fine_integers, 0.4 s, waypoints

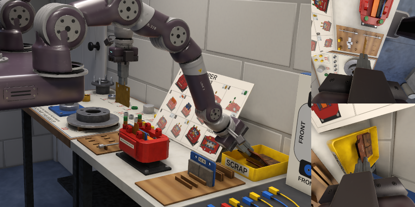R 678 -230 67, 74 -5 -67, 66 -4 75, 5. L 433 173 237, 0 0 -100, -100 0 0, 1. Base. Camera -314 -1185 557, 53 81 -25, 84 -54 4
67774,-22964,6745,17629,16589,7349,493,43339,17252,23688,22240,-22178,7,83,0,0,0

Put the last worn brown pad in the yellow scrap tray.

67721,-22923,5430,17662,16620,7339,0,43308,17267,23722,22233,-22175,-31,0,23,-28,-5
